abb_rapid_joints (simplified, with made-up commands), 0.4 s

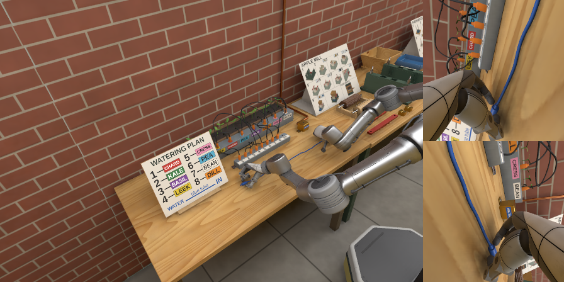R joints 62 5 -95 77 24 -108 80, 602 9 6, 2 -67 -74, 100 -2 4, 12, tips 16 31 122, 18 70 123, 7 47 80, -11 43 72. L joints 22 65 -54 88 -3 -50 48, 634 586 7, 11 66 -74, -99 13 -4, 11, tips 17 -31 122, 18 -71 124, 7 -47 80, -11 -44 71. Torso joints 763. Base. Camera -126 1153 1003, 70 -39 -60, -56 -82 -12
T_ROB_R: MoveAbsJ [62.5,5.4,-95.1,77.0,23.7,-107.9,80.1], v10, fine, tool0;
T_ROB_R: g_MoveTo 11.6;
T_ROB_R: Set_thumb [16.5,30.9,121.9];
T_ROB_R: Set_index [18.0,70.4,123.4];
T_ROB_R: Set_middle [7.0,47.0,80.5];
T_ROB_R: Set_ring [-10.7,43.4,71.6];
T_ROB_L: MoveAbsJ [22.0,64.6,-54.1,87.6,-2.7,-50.0,47.9], v10, fine, tool0;
T_ROB_L: g_MoveTo 11.1;
T_ROB_L: Set_thumb [16.5,-31.5,122.5];
T_ROB_L: Set_index [18.1,-70.5,123.6];
T_ROB_L: Set_middle [6.9,-47.1,79.8];
T_ROB_L: Set_ring [-10.7,-43.5,71.0];
Set_torso [763.2];
Set_base [0.0,0.0,0.0];

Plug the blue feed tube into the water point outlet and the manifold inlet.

T_ROB_R: MoveAbsJ [62.4,5.3,-95.1,76.7,23.7,-107.6,80.1], v10, fine, tool0;
T_ROB_R: g_MoveTo 7.1;
T_ROB_R: Set_thumb [17.0,34.5,121.7];
T_ROB_R: Set_index [18.5,66.4,123.4];
T_ROB_R: Set_middle [7.0,47.0,80.6];
T_ROB_R: Set_ring [-10.7,42.9,71.2];
T_ROB_L: MoveAbsJ [22.0,64.4,-54.2,87.2,-2.9,-49.9,47.9], v10, fine, tool0;
T_ROB_L: g_MoveTo 5.9;
T_ROB_L: Set_thumb [17.5,-35.9,122.4];
T_ROB_L: Set_index [18.1,-66.5,123.6];
T_ROB_L: Set_middle [6.9,-46.5,79.6];
T_ROB_L: Set_ring [-10.6,-43.5,70.4];
Set_base [0.0,-0.1,0.0];
